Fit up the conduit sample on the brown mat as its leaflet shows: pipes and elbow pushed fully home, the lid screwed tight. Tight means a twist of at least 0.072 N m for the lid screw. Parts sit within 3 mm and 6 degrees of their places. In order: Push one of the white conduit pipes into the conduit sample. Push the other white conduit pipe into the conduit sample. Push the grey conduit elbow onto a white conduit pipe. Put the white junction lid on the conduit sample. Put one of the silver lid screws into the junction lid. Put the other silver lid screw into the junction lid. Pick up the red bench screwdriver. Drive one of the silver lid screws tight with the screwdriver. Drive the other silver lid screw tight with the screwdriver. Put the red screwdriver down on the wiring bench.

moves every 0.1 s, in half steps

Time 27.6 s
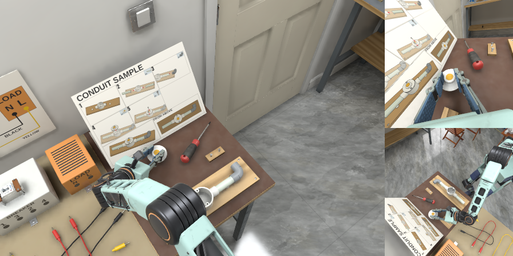C557 R461758391537556574590499456031e488659303

R513444487
R525434473500502500500
R543450452e534432479
R559480435
R566498431
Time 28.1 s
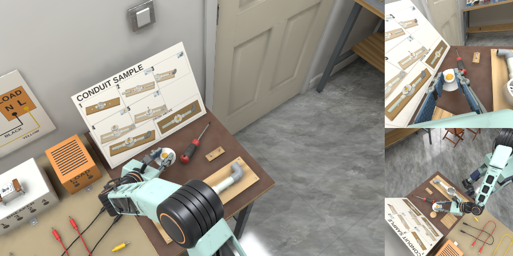C557 R472746379536556575590500456031e496642298

R568502427
R567502426
R567502426
R565504427
R566504428
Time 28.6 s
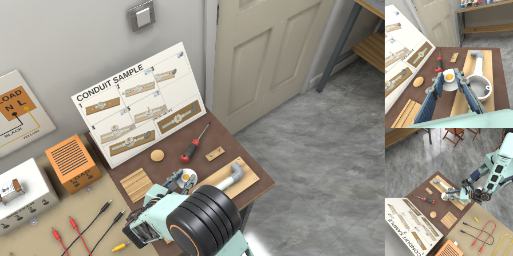C557 R490747359536556575590500456031e501631290

R561504432
R553502441
R537502458e512488493
R524502474
R511502488
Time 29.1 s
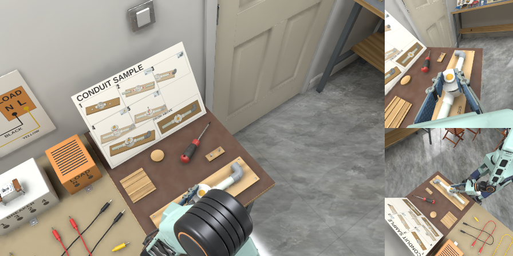C557 R501747347537556574590500456031e505626286

R503500498500500500500
hold
hold
R500510500
R500518500
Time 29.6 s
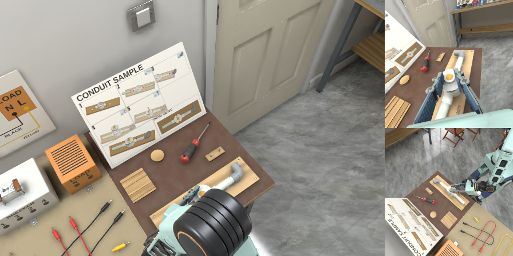C557 R501748347537556574590500456031e504626286

R498518501
R498514501
R500510500
R500508500
R499506498
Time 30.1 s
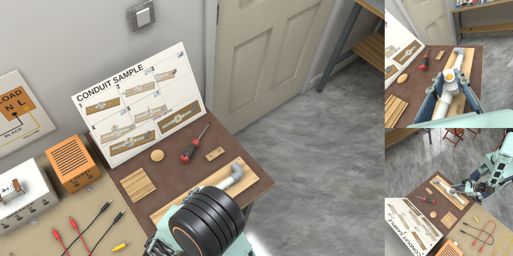C557 R501752347537556574590500456031e502629289

hold
hold
R498502501500500500516
R498500501
R500486500
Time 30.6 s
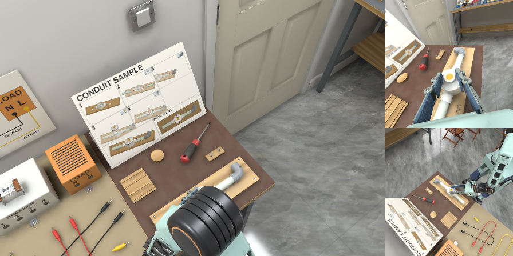C557 R501751347537555574590499456044e502629289

R503468501501502502481
R507464515500518512500
R509470530498536523500
R512484542497550530500
R514496545498556534500
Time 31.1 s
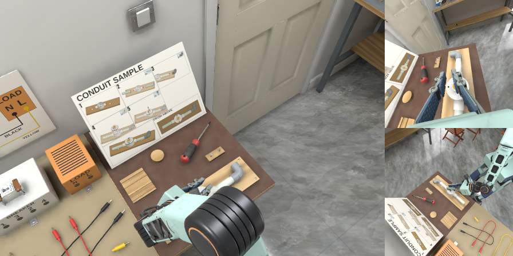C557 R503744354547564561572513431019e509624287

R512502546496556535500
R512502546499556536500
R512502546499556536500
R512502546499556536500
R512502546499556536500
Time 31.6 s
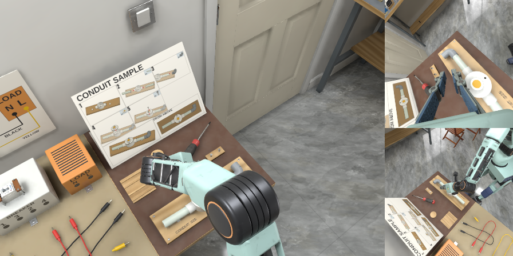C557 R506745367548581533518527406019e516628295

R512502546497556537500
R511502545497556537500e546528540
R512502546499558536500e546530540
R512502546498556534500
R511502548499556536500
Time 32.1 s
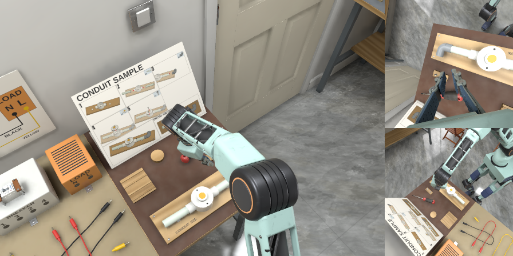C557 R509745378532594510463522410019e527636306

R510502546499556536500
R510502546499556536500
R509512541498550532500
R508526535500540526500
R504544521501526516500
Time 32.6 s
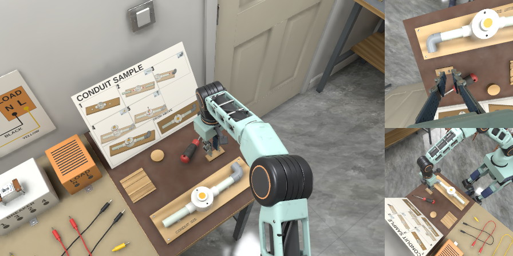C557 R511749391502600499419501441019e538645314

R504554510500512507500
R499548503
R500534500
R500516500
hold
